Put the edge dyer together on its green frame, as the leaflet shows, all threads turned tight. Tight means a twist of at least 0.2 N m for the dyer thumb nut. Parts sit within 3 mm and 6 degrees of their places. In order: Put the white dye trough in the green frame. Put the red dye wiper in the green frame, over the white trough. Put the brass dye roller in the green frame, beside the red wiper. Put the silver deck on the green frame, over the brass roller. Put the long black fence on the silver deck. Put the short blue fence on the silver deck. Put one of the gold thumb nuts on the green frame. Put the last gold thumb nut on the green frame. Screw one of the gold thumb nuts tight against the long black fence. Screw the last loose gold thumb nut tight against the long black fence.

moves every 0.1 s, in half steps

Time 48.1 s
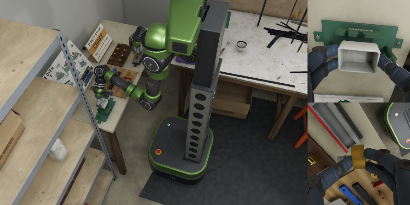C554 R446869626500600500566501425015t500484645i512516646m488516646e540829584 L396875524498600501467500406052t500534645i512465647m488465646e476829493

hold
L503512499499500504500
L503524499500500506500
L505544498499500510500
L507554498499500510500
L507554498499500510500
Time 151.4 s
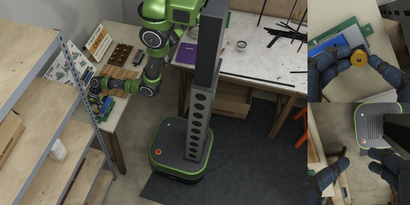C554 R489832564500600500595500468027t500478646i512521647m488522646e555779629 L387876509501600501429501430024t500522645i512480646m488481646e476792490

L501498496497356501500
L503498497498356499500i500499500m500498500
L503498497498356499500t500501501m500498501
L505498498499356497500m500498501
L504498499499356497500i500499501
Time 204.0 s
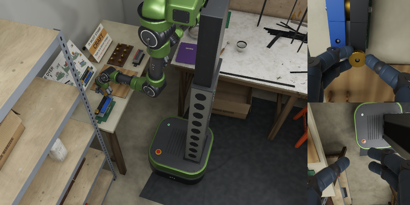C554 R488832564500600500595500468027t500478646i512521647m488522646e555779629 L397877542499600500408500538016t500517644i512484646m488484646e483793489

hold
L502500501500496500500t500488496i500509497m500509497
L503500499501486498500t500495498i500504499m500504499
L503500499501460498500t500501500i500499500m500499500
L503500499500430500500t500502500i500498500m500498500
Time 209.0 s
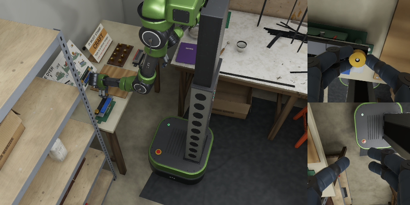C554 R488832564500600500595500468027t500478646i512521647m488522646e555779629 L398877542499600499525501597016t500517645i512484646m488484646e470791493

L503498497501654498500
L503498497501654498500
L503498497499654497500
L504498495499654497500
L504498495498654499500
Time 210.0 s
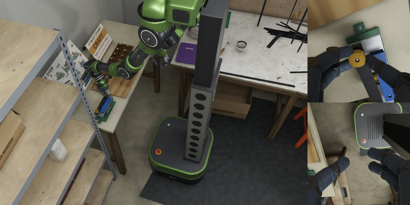C554 R488832564500600500595500468027t500478646i512521647m488522646e555779629 L398877541500600501571501430016t500517645i512484646m488484646e451780510

L499498497497656501500
L499498497499656502500
L498498499499656502500
L500498500499656502500
L500498500499656504500
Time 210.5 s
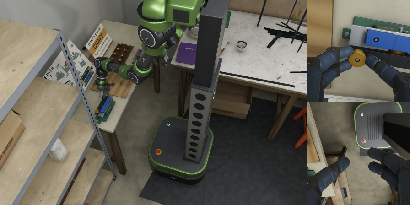C554 R488832564500600500595500468027t500478646i512521647m488522646e555779629 L398877541502600501464501407016t500517645i512484646m488484646e464787506

L500498500501656504500
L501498503501656504500
L501498503501656503500
L501498503501650503500
L501498503502638505500
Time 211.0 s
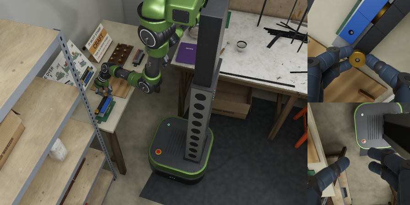C554 R488832564500600500595500468027t500478646i512521647m488522646e555779629 L397877541503600499401503485016t500517645i512484646m488484646e478792494

L504498501502622505500
L502496501504600506500
L502496501502566505500
L502496501503534503500
hold
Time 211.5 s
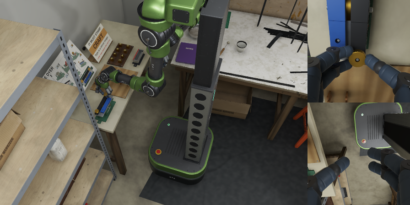C554 R488832564500600500595500468027t500478646i512521647m488522646e555779629 L397877542500600499407501538016t500517645i512484646m488484646e483793489

hold
hold
L502498501502496501500t500487495i500509497m500509497
L503498499502488501500t500495498i500504499m500504499
L503498499502460501500t500501500i500499500m500499500
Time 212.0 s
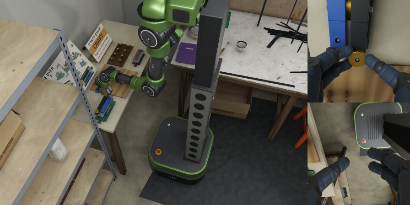C554 R488832564500600500595500468027t500478646i512521647m488522646e555779629 L397877542500600500406500535017t500517645i512483646m488483646e483793489

L503498499500430500500t500502500i500498500m500498500
L503498499500402500500t500502500i500497500m500497500
L503500499499378502500t500502500i500497500m500497500
L501500496499360502500m500498500
L499498497499350502500
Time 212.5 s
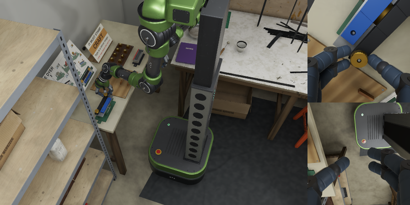C554 R489832564500600500595500468027t500478646i512521647m488522646e555779629 L398877541501600500407501464024t500522645i512480646m488480646e479792494

L499498497499346502500
L501498498497346501500t500499499
L503498497497346501500t500501500i500499500m500499500
L503498497498346499500
L505498498498346499500
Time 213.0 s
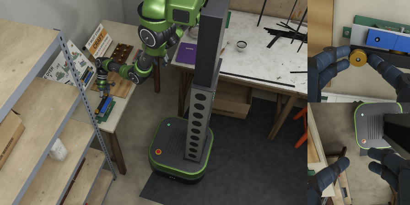C554 R488832564500600500595500468027t500478646i512521647m488522646e555779629 L398877541499600501486501401025t500522645i512479646m488479646e465787506

L505498498499346497500m500499500
L505498498499346497500t500501500i500499500
L505496498501346498500
L505496498501344498500
L505498498501344498500
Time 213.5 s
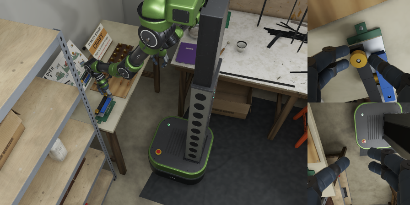C554 R488832564500600500595500468027t500478646i512521647m488522646e555779629 L398877542499600501580501440027t500523645i512478646m488478646e451781510

L503498497501346498500
L503498497501346498500
L505498498501346498500
L504498499501346498500
L504498499501346498500
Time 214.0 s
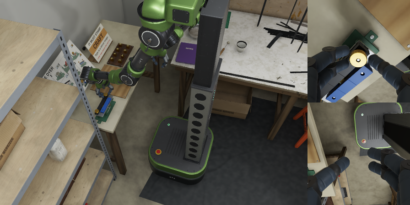C554 R488832564500600500595500468027t500478646i512521647m488522646e555779629 L398877542499600500592501540027t500523645i512478646m488478646e454784502

L504498501501346498500
L503498499502346501500
L502498501502346501500
L503498499502344501500
L503500499502344501500
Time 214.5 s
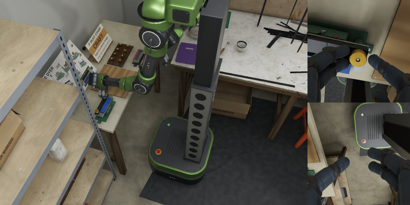C554 R489832564500600500595500468027t500478646i512521647m488522646e555779629 L398876542501600499510501600027t500523645i512478646m488478646e470791493

L503500499501350503500
L500500500501366503500
L500498500501382504500
L499498502501400503500
L499498502501434503500
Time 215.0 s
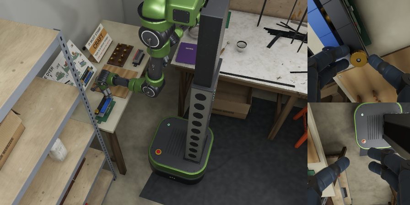C554 R489832564500600500595500468027t500478646i512521647m488522646e555779629 L398876542501600499431501572027t500523645i512478646m488478646e482793489

L501500503501464503500
hold
hold
hold
hold
L503500499500502500500t500499500i500501500m500501500
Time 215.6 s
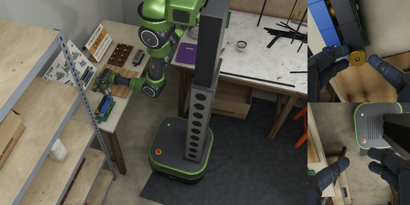C554 R488832564500600500595500468027t500478646i512521647m488522646e555779629 L397876542500600500424500565027t500523645i512478646m488478646e483793488

L503500499500506500500t500496500i500504500m500504500
L503500499500510500500
L503500499500518500500t500496500i500504500m500504500
L503500499500544500500t500496500i500504500m500504500
L503500499500572500500t500501500i500504500m500504500
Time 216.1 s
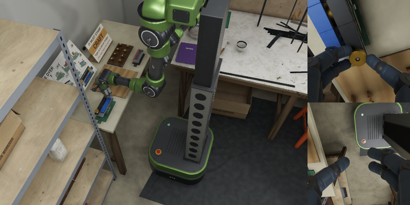C554 R488832564500600500595500468027t500478646i512521647m488522646e555779629 L398876542500600499428501570020t500519645i512482646m488482646e482793488

L503500499500600500500t500501500i500501500m500499500
L504500499502622501500t500495498i500503499m500502499
L502500501502638501500t500487496i500506498m500506498
L504498501503648499500t500482493i500511496m500512496
L502498501503652499500i500511496
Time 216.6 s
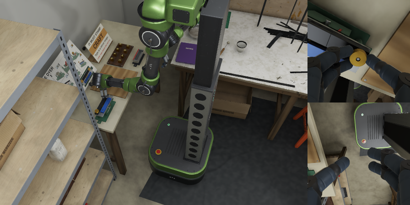C554 R488832564500600500595500468027t500478646i512521647m488522646e555779629 L398877542500600499504501600016t500518645i512484646m488485646e474791491

L503498499503654499500t500485494i500512495
L503498499503654499500i500513495m500511496
L503498499501654498500
L503496499501654498500
L503496497498654499500
